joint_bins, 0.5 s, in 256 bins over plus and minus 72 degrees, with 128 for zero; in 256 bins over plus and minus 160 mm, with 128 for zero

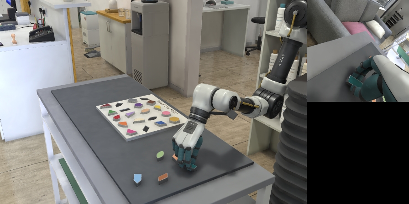R joints 12 7 105 11 -78 -6, 499 -248 830, 0 0 -100, 99 14 0, 15, tips 15 31 124, 24 61 126, 6 61 125, -10 40 64, -21 39 58. Torso joints 359. Base. Camera 1160 301 1426, -62 -67 -41, -74 68 0

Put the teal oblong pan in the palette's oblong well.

129 128 130 128 126 128 0 128 129 128 128 127 128 128 127 127 128 128 125 128 129 126 128 128 128 128
